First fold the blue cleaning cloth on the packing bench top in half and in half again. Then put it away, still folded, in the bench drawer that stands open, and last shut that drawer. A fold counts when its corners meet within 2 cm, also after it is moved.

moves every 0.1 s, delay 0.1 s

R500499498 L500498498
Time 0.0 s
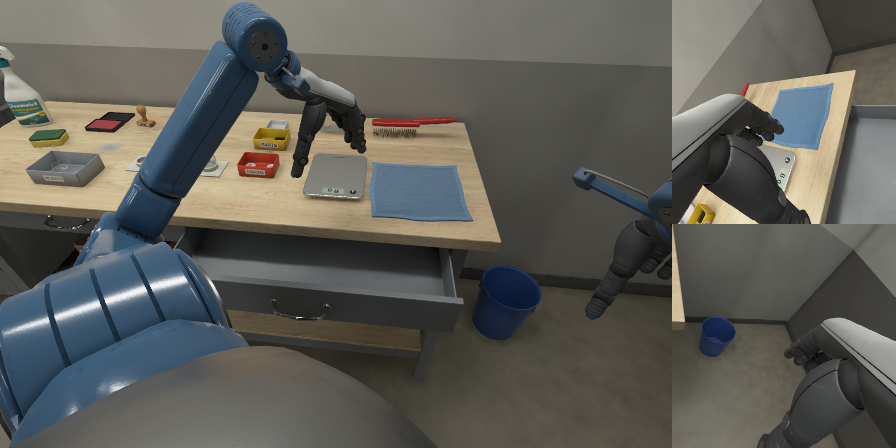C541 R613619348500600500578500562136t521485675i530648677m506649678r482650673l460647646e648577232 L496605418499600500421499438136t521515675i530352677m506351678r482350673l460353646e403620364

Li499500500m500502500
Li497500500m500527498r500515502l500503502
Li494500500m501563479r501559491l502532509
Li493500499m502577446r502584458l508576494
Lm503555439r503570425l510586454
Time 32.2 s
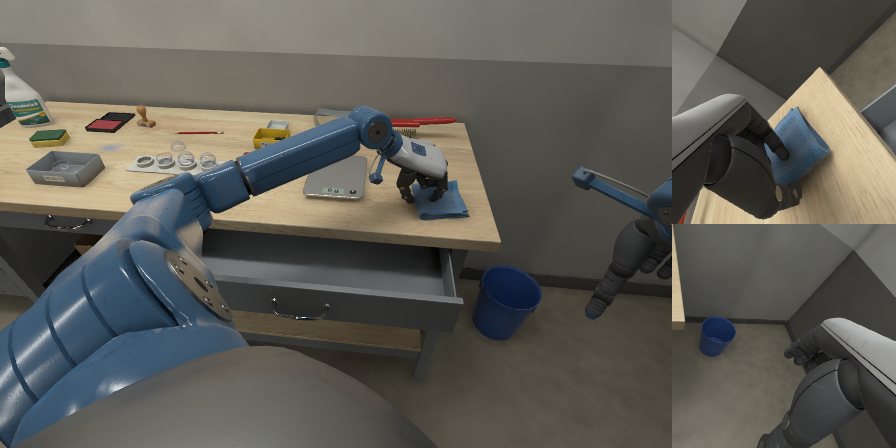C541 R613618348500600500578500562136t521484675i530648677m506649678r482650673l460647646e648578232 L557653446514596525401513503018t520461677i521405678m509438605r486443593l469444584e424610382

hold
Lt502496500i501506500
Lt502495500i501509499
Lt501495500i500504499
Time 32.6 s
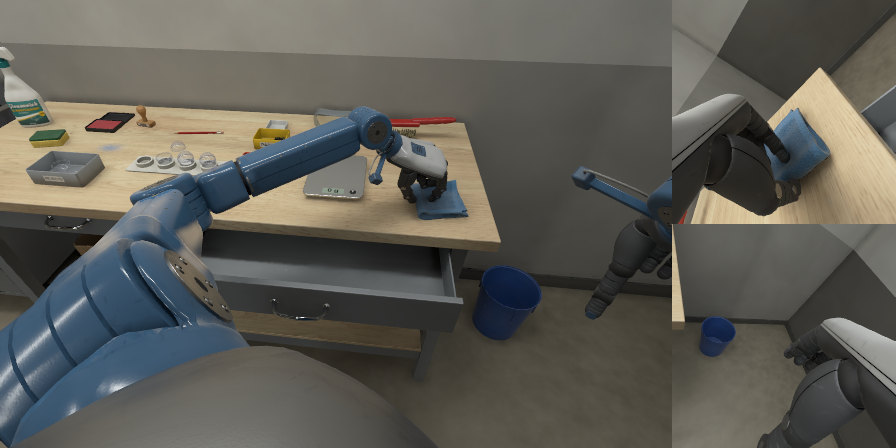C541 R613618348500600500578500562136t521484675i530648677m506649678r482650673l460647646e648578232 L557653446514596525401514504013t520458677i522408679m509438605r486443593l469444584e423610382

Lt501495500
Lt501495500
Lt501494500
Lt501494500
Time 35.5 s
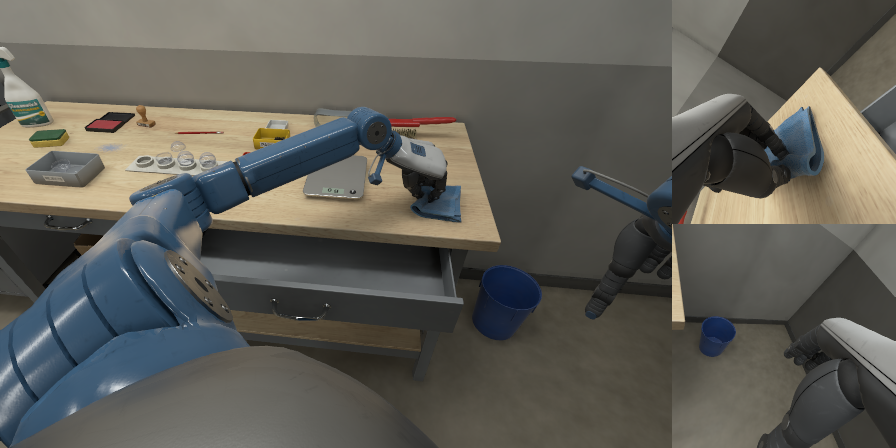C541 R613618348500600500578500562136t521484675i530648677m506649678r482650673l460647646e648578232 L557654445515596525401514504000t513435674i523413678m509436589r486440580l469441573e423610382

hold
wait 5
L502486496
L505469494
L507456492
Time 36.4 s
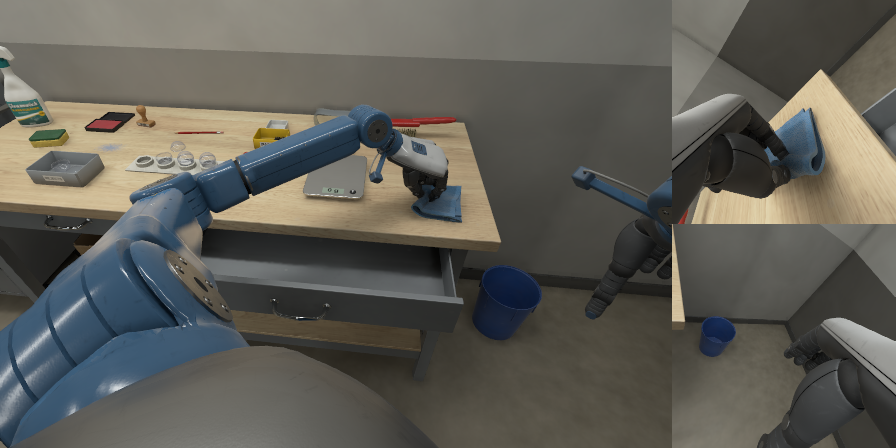C541 R613618348500600500578500562136t521484675i530648677m506649678r482650673l460647646e648578232 L557651445514596525401514503000t513435674i523413678m509436589r485439580l468441572e423609382

L506454491
L506454490
L505457489
L501462480500501500500
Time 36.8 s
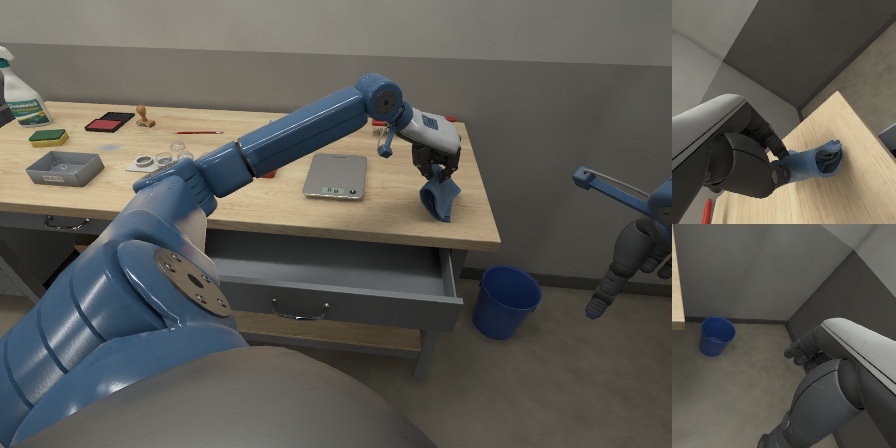C541 R613618348500600500578500562136t521484675i530648677m506649678r482650673l460647646e648577232 L560633442514596526401513503000t513435674i523413678m509436589r485439580l468441572e425604385

L495470470500502500500
L488481461500502500500
L484491457499502500500
L482498455499502500500
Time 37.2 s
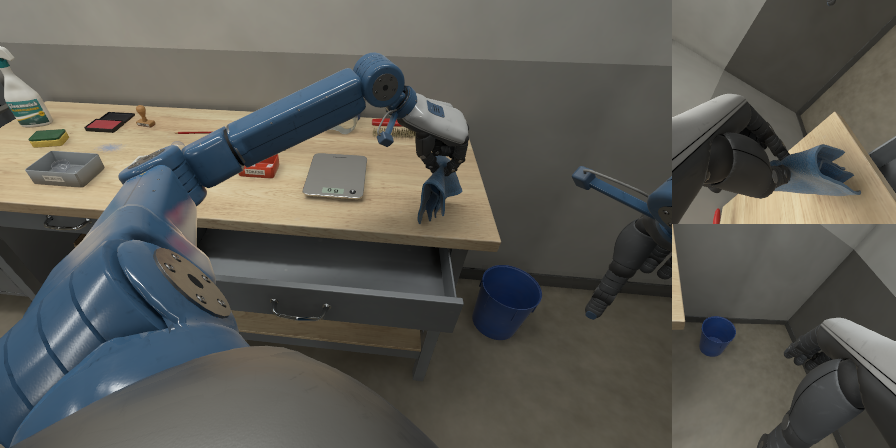C541 R613618348500600500578500562136t521484675i530648677m506649678r482650673l460647646e648578232 L557623429514596526401513505000t513435674i523413678m509436589r485439580l468441572e421599386

L482499455499503500500
L483500455499503500500
L483499457499503500500
L484499460
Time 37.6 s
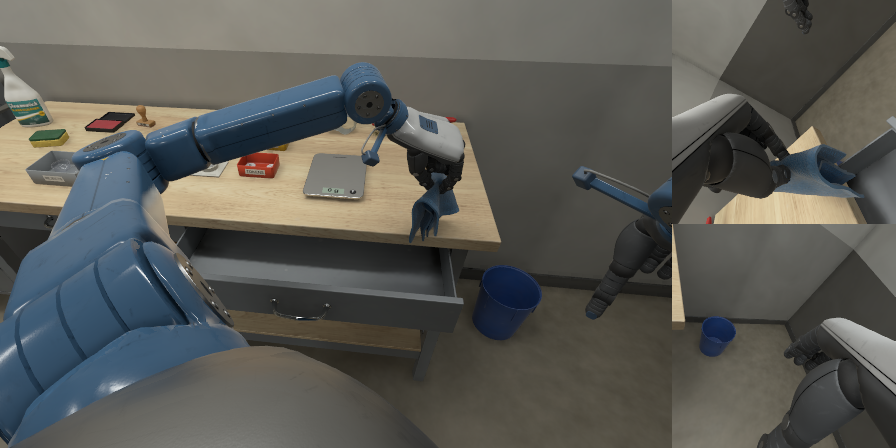C541 R613618348500600500578500562136t521484675i530648677m506649678r482650673l460647646e648578232 L551622412515596525401514509000t513435674i523413678m509436589r485439580l468441572e408589382

L486499464499502500500e482488492
L487500469499502501500e491514491
L491501481e497523493
L496500493e500512498
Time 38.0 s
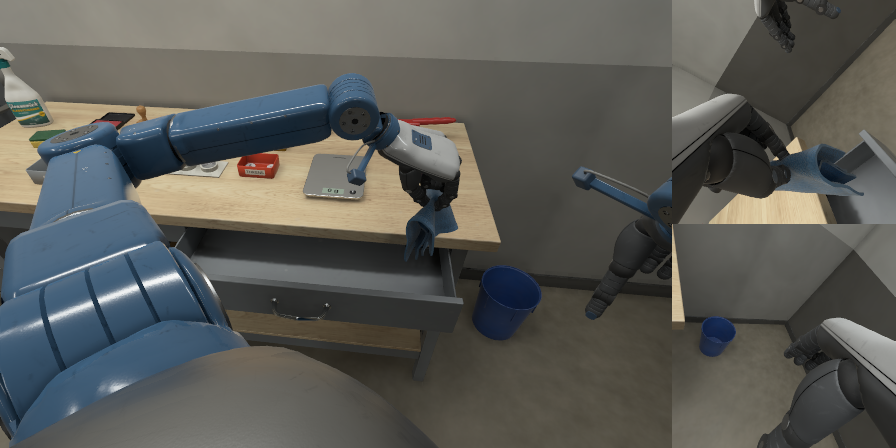C541 R613618348500600500578500562136t521484675i530648677m506649678r482650673l460647646e648578232 L546622398516596525402513511000t513435674i523413678m509436589r485439580l468441572e399584379

Le502500502
hold
L499498498
hold
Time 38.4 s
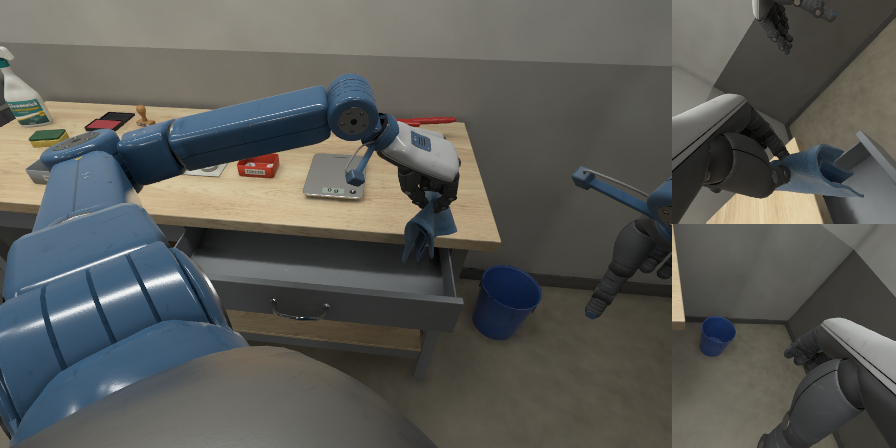C541 R613618348500600500578500562136t521484675i530648677m506649678r482650673l460647646e648578232 L545622398515596524401513511000t513435674i523413678m509436589r485439580l468441572e399586378

L498498497
hold
hold
hold
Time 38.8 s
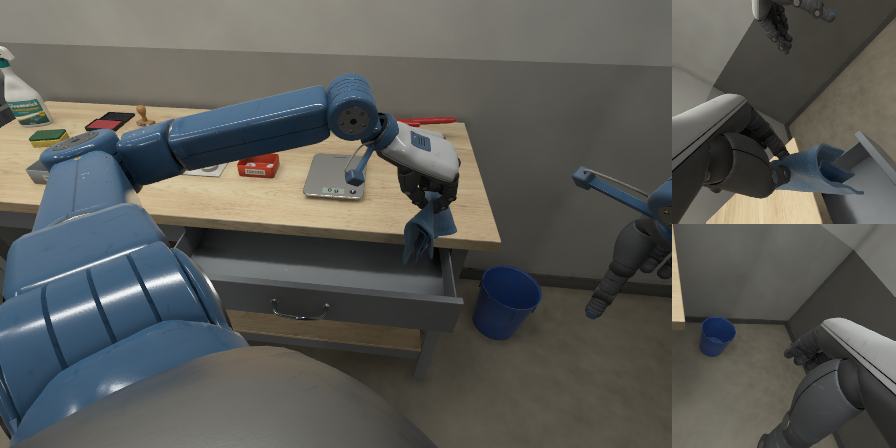C541 R613618348500600500578500562136t521484675i530648677m506649678r482650673l460647646e648578232 L545622398515596524401513511000t513435674i523413678m509436589r485439580l468441572e399586378

hold
hold
hold
hold
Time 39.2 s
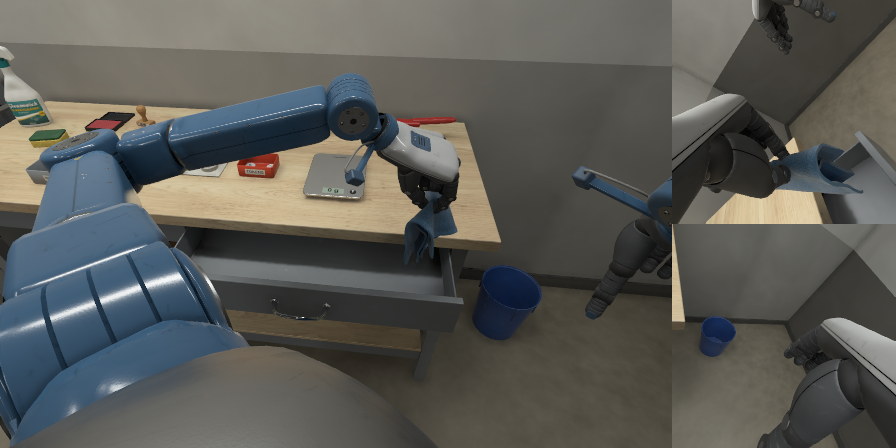C541 R613618348500600500578500562136t521484675i530648677m506649678r482650673l460647646e648578232 L545622398515596524401513511000t513435674i523413678m509436589r485439580l468441572e399586378

hold
hold
L498519499
L496540499
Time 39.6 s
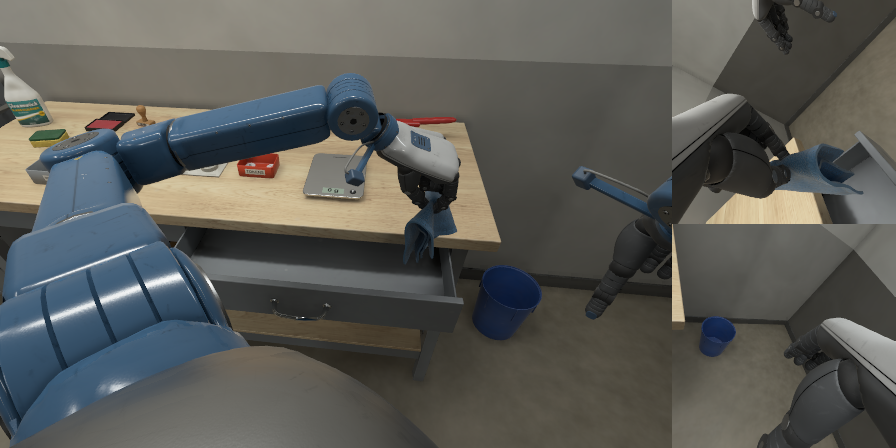C541 R613618348500600500578500562136t521484675i530648677m506649678r482650673l460647646e648578232 L545622398515596524402513511000t513435674i523413678m509436589r485439580l468441572e399586378

L495553499
L496551499
L496550498
L496550498
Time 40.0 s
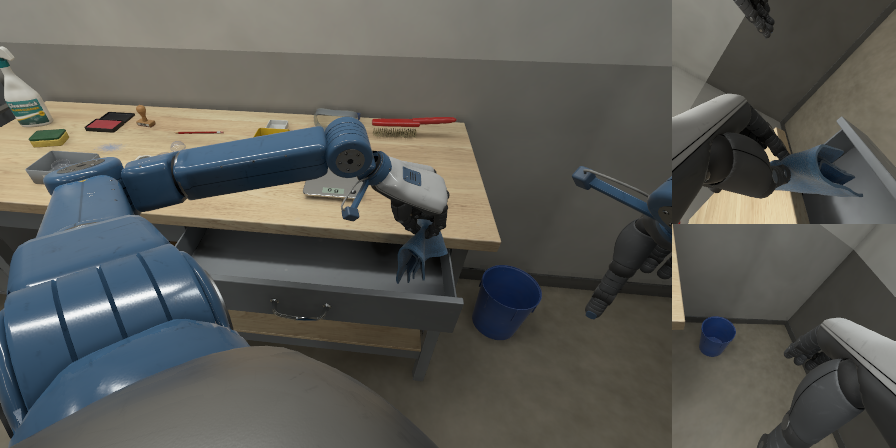C541 R613618348500600500578500562136t521484675i530648677m506649678r482650673l460647646e648578232 L544643398515596524401513511000t513435674i523413678m509436589r485439580l468441572e398596373

L494549499
L490546500
L483539501501500499500
L476533502502500499500
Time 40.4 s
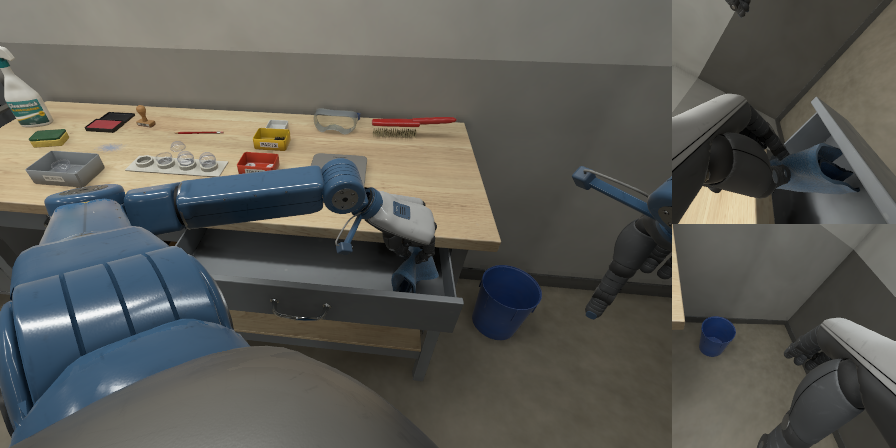C541 R613618348500600500578500562136t521484675i530648677m506649678r482650673l460647646e648578232 L541663398515596524402513511000t513435674i523413678m509436589r485439580l468441572e396605368

L471527502502500500500e481502482
L469524502502500500500e481501481
L469522503502499500500e481499482
L469521503502499501500e482497483
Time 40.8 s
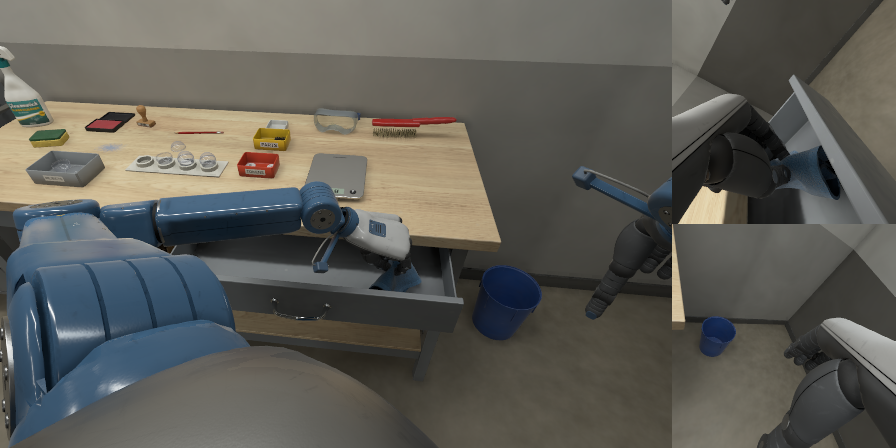C541 R613618348500600500578500562136t521484675i530648677m506649678r482650673l460647646e648578232 L529675400517595526402514512000t513435674i523413678m509436589r485439580l468441572e387606360

L469518503502500501500
L469515503502500501500
L468515503
L469515503502499500500
